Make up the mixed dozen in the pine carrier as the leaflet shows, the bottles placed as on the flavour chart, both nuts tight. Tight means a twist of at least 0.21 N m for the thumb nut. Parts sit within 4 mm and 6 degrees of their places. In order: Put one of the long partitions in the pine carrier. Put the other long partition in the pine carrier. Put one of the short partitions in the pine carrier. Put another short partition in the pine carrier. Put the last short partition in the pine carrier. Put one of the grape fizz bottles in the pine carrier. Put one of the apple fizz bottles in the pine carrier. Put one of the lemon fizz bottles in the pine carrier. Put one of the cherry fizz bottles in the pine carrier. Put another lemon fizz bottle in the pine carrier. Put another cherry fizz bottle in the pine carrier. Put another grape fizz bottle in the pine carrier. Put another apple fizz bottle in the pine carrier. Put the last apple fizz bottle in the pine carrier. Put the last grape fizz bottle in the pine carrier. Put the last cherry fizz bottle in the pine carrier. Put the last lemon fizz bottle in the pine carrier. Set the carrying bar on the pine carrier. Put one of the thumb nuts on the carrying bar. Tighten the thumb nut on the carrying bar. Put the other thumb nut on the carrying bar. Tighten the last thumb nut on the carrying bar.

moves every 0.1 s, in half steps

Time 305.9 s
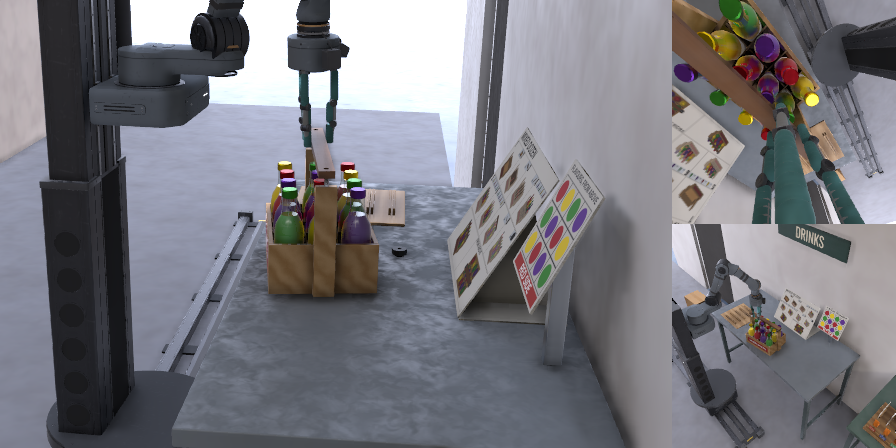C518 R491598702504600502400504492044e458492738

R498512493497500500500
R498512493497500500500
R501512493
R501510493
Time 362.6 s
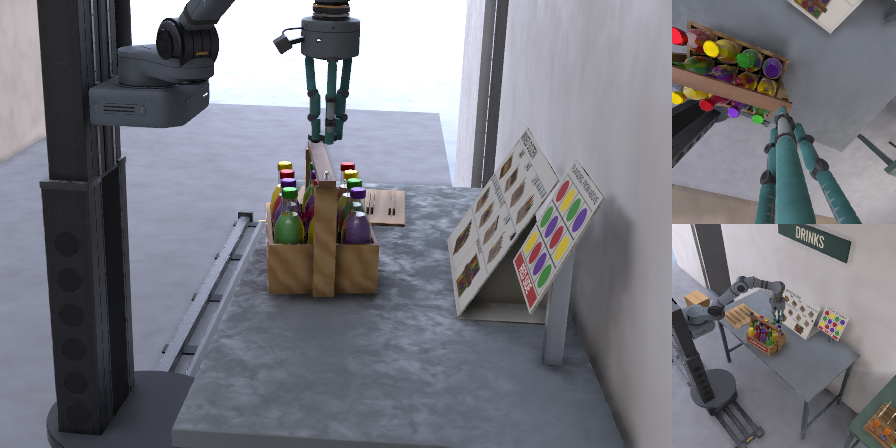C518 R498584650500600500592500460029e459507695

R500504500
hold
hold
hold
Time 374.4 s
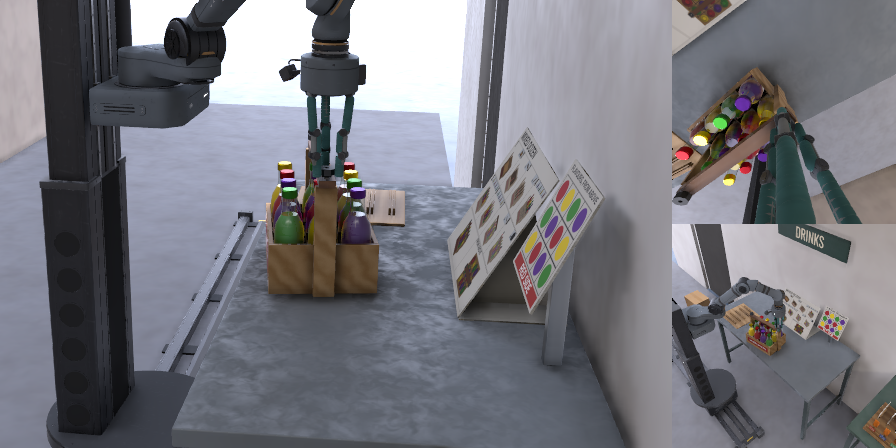C518 R498599649500600500505500400029e463510694

R499500501500604500500
R499500501501604501500
R501500501501604501500
R501500501499604501500
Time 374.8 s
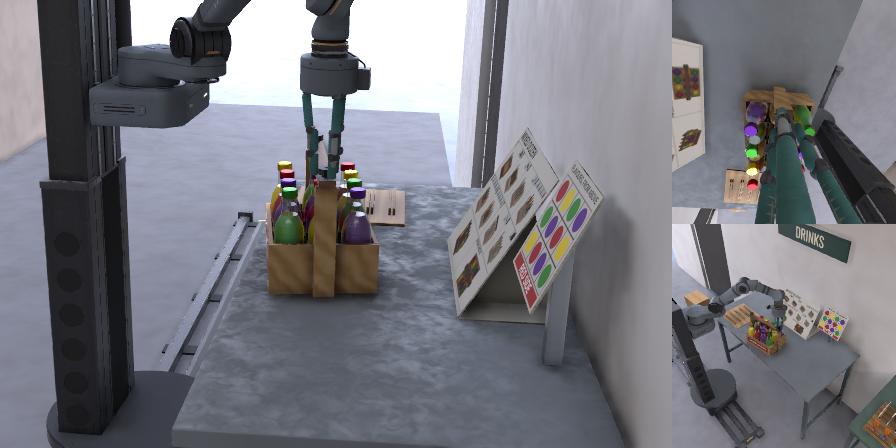C518 R498599649500600500432500427029e464511696

R501500501499602501500
R501500501500602500500
R501500501500604500500e510512510
R501500501500604500500
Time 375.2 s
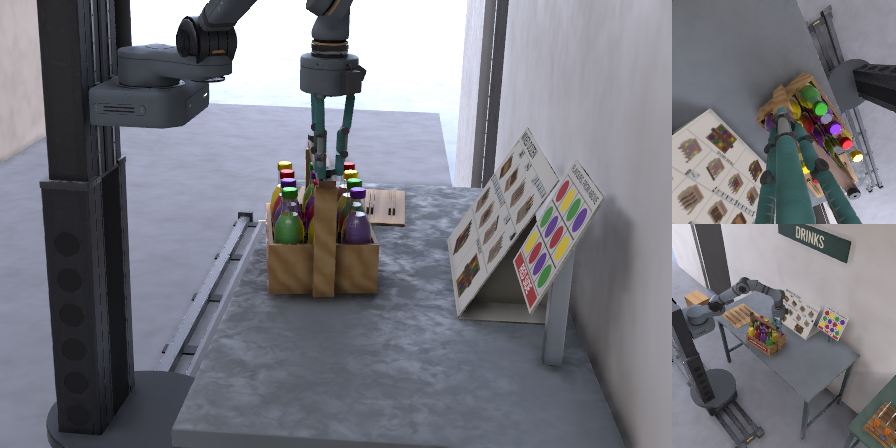C518 R497600649500600500400500497029e466513698

R501500501500604500500
R501500501500604500500
R501500501500604500500
R503500500501602501500
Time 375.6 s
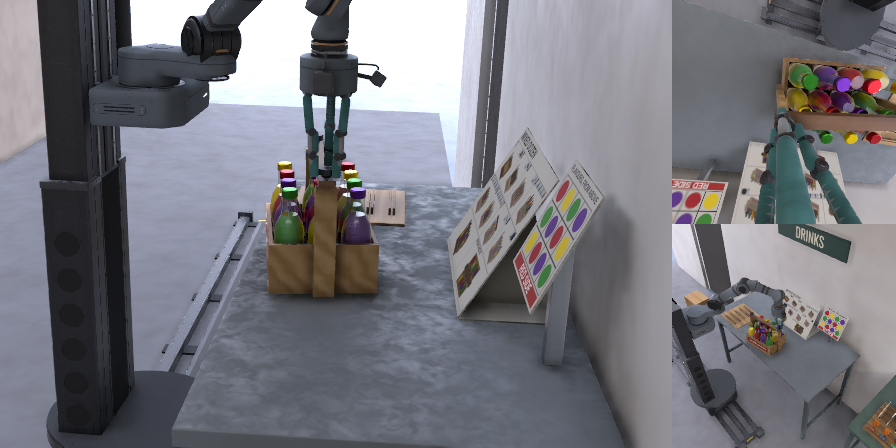C518 R497600649500600500428500570029e467515699

R503500500501604501500
R503500500500604500500
R503500500499604501500
R503500500499604501500
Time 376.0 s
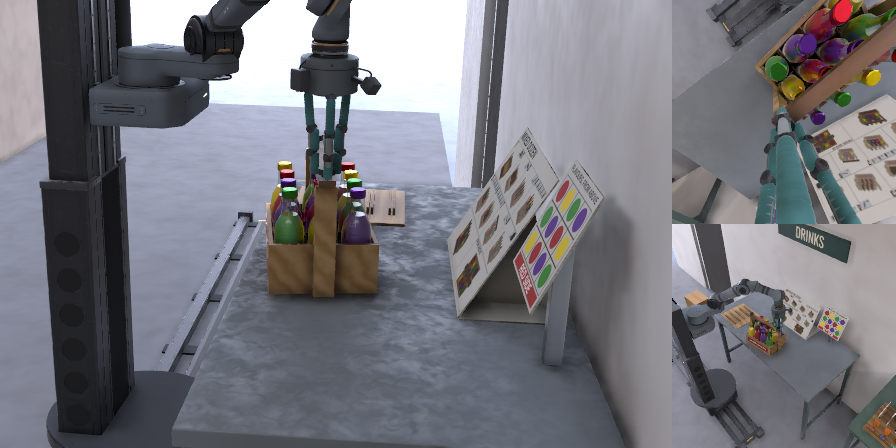C518 R497600649500600500490500599029e468518700

R503500500499602501500
R503500500499600501500
R503500500500590500500
R501500499500574500500
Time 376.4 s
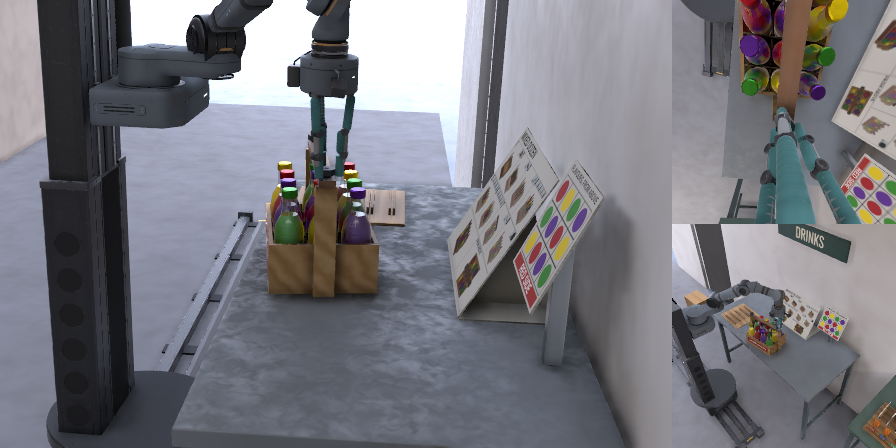C518 R497600649500600500565500576029e469520700

R501500499500548500500
R501500499500520500500
hold
hold
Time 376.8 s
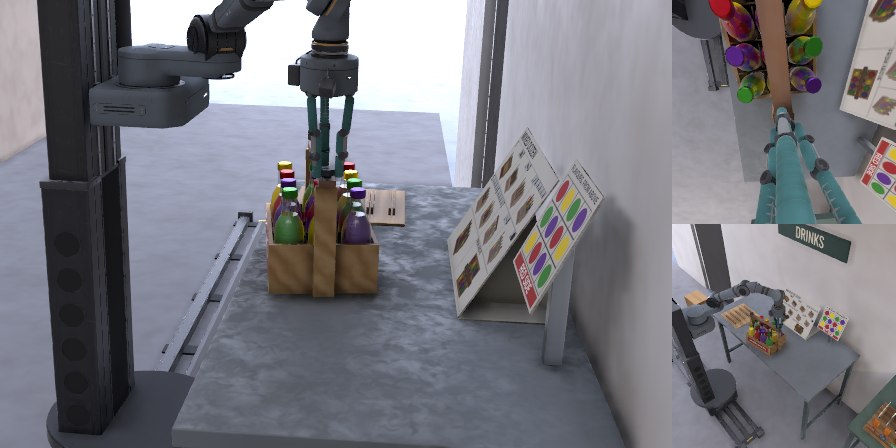C518 R497600649500600500576500565029e469521701

R501500499500500500515
R501500499500500500508
hold
hold
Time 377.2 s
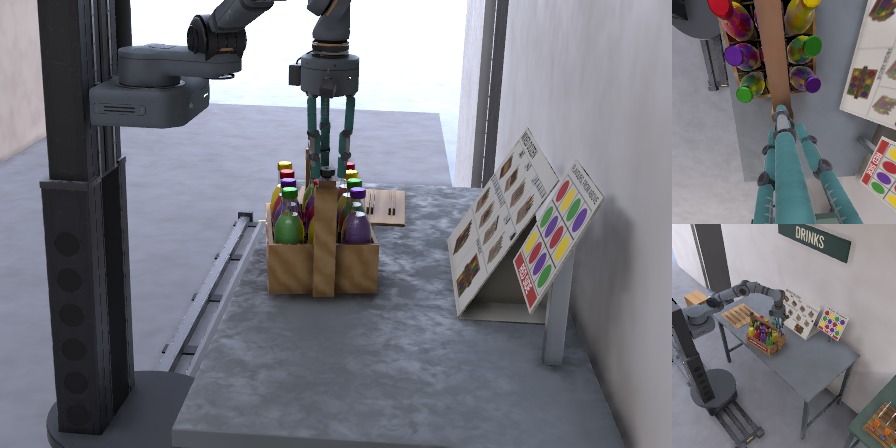C518 R498600649500600500576500565038e469521701

R500500500500492500500
R500500500500470500500
R500500500500444500500
R500500500500422500500
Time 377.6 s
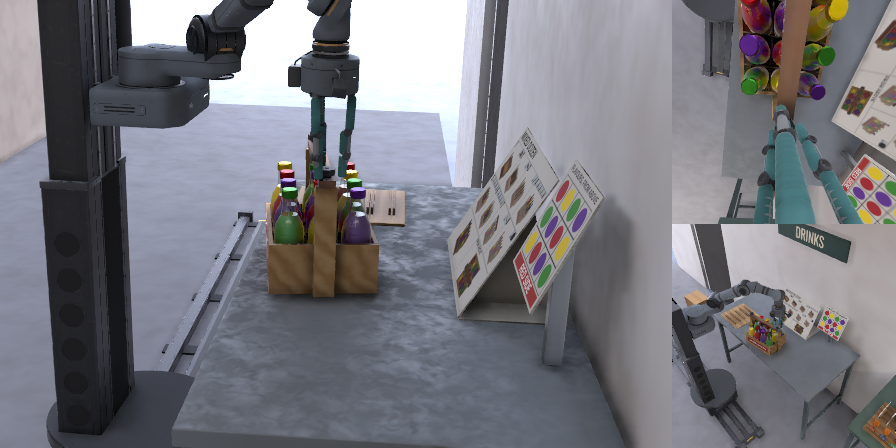C518 R498600649500600500553500585038e469520700

R500500500500406500500
R500500500499400499500
R500500500500398497500
R499498501500396500500
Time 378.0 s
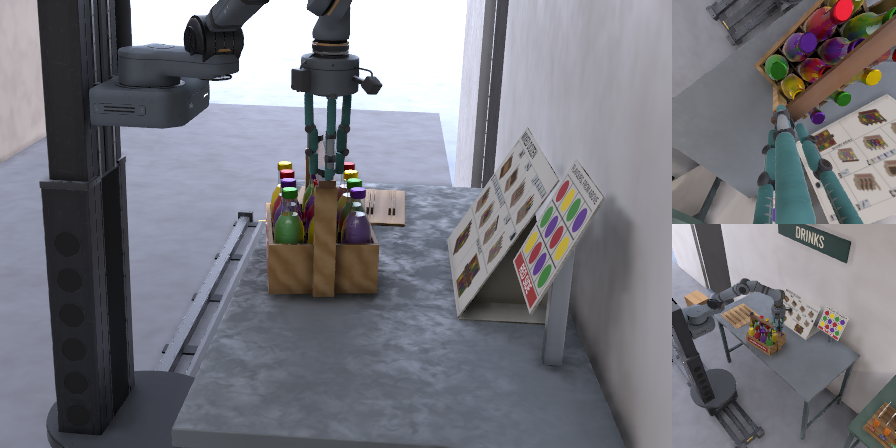C518 R498600649500600500479500598038e468517700

R499500499500396500500
R500500500501396499500
R500500500501396499500
R500500500500396500500
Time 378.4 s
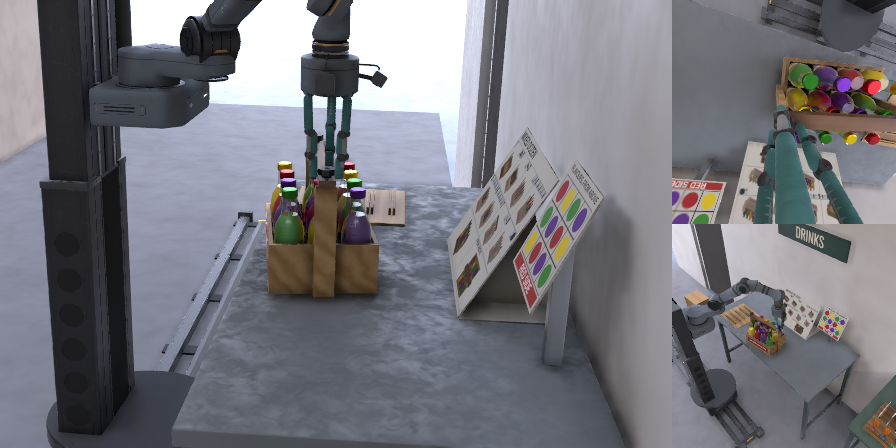C518 R498600649500600500415500553038e467515698

R500500500500398500500
R500500500500398500500
R500500500501396499500
R499500499501396499500
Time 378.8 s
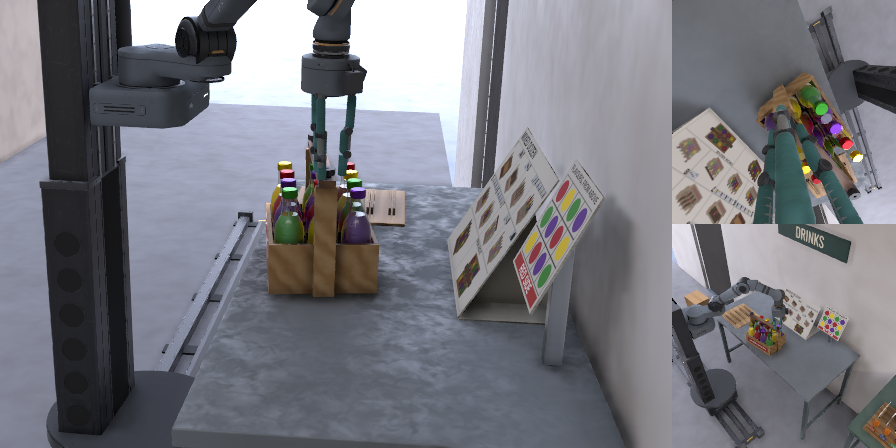C518 R498600649500600500403500476038e466513697

R499500499500396500500
R500500500500396500500
R500500503501398499500
R500500500501396499500
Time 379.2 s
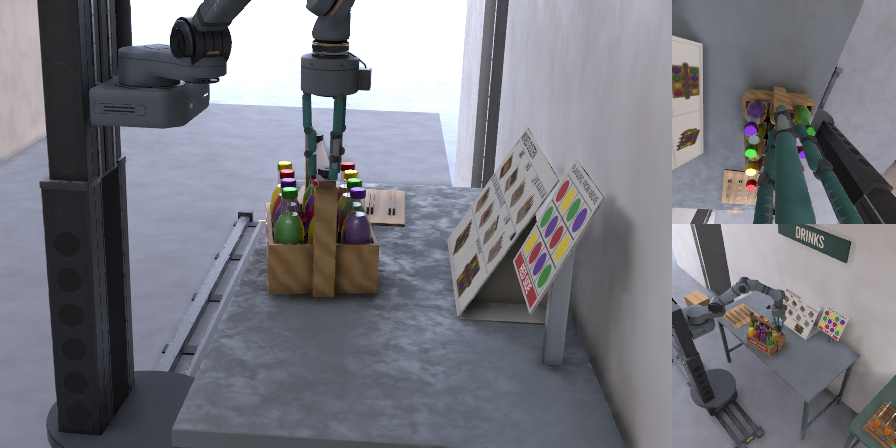C518 R498600649500600500449500414038e464511696

R499500499500396500500
R500500500500398500500
R500500500500396500500
R500500500500396500500
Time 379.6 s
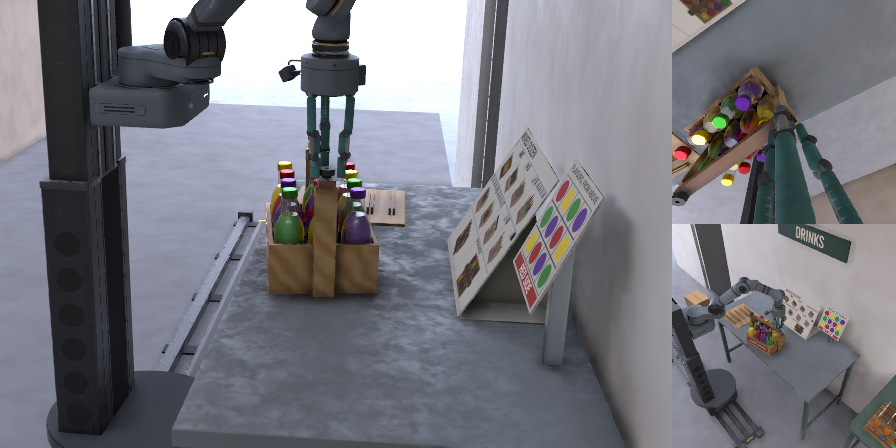C518 R498600649500600499526499404038e463510695

R500500500501396499500
R500500500503398500500
R500500500500404500500
R500500500500418500500
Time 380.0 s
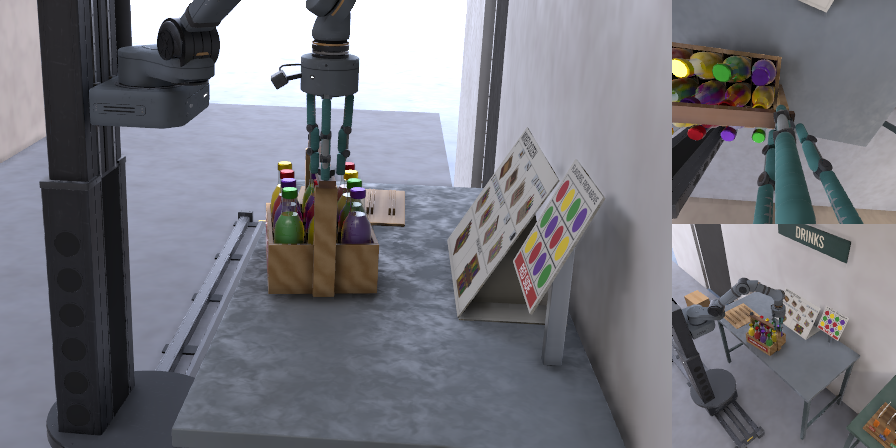C518 R498600649500600500585500448038e461510693

R499500501500438500500
R500500500500466500500
hold
hold
